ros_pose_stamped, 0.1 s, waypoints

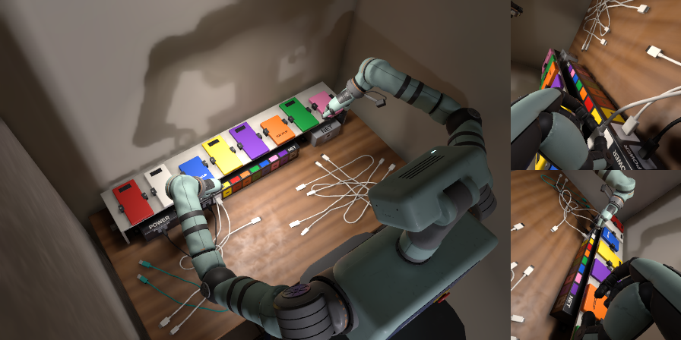R 499 -267 1043, 8 -2 -100, 26 97 0, 11, tips 14 22 90, 14 56 91, 5 37 63. L 554 165 893, 25 -2 -97, 2 100 -2, 3, tips 14 -29 90, 15 -50 91, 5 -38 52. Base. Camera -61 446 2074, 44 -32 -84, -56 -83 2
right_pose: {position: {x: 0.4988, y: -0.2666, z: 1.0427}, orientation: {x: 0.129, y: 0.991, z: -0.003, w: 0.043}}
right_gripper: {position: 0.0112}
right_thumb: {thumb_x: 0.0142, thumb_y: 0.0223, thumb_z: 0.0905}
right_index: {index_x: 0.0144, index_y: 0.0558, index_z: 0.0914}
right_middle: {middle_x: 0.0054, middle_y: 0.0366, middle_z: 0.0625}
left_pose: {position: {x: 0.5537, y: 0.1648, z: 0.8932}, orientation: {x: 0.008, y: 0.992, z: -0.010, w: 0.126}}
left_gripper: {position: 0.0026}
left_thumb: {thumb_x: 0.0143, thumb_y: -0.0286, thumb_z: 0.0902}
left_index: {index_x: 0.0152, index_y: -0.0498, index_z: 0.0911}
left_middle: {middle_x: 0.0053, middle_y: -0.0377, middle_z: 0.0522}
base: {forward: 0.0000, left: 0.0000, turn_left: 0.000}

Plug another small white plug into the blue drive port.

right_pose: {position: {x: 0.4984, y: -0.2674, z: 1.0426}, orientation: {x: 0.129, y: 0.991, z: -0.003, w: 0.043}}
right_gripper: {position: 0.0108}
right_thumb: {thumb_x: 0.0143, thumb_y: 0.0223, thumb_z: 0.0905}
right_index: {index_x: 0.0143, index_y: 0.0559, index_z: 0.0914}
right_middle: {middle_x: 0.0054, middle_y: 0.0368, middle_z: 0.0630}
left_pose: {position: {x: 0.5616, y: 0.1667, z: 0.8941}, orientation: {x: 0.008, y: 0.993, z: -0.010, w: 0.121}}
left_gripper: {position: 0.0006}
left_thumb: {thumb_x: 0.0146, thumb_y: -0.0336, thumb_z: 0.0881}
left_index: {index_x: 0.0162, index_y: -0.0447, index_z: 0.0882}
left_middle: {middle_x: 0.0053, middle_y: -0.0378, middle_z: 0.0530}
base: {forward: 0.0004, left: -0.0003, turn_left: 0.000}
